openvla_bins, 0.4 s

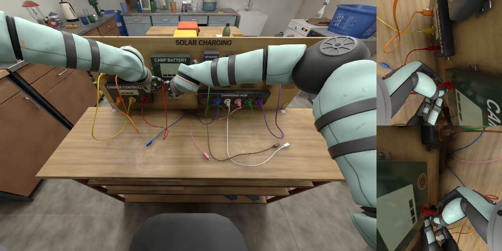R -93 -170 550, -69 -47 55, 17 64 75, 10, tips 13 23 105, 13 56 105, 6 37 61. L -121 -184 554, 59 -32 74, 49 -58 -65, 6, tips 14 -28 104, 12 -56 106, 6 -38 53. Base. Head 0 42. Camera 506, 0 -64 -76

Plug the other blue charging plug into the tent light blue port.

160 149 90 137 125 113 43 128 128 128 128 126 128 128 128 128 94 138 69 127 125 131 32 128 130 128 128 128 128 128 129 133 128 128 128 128 128
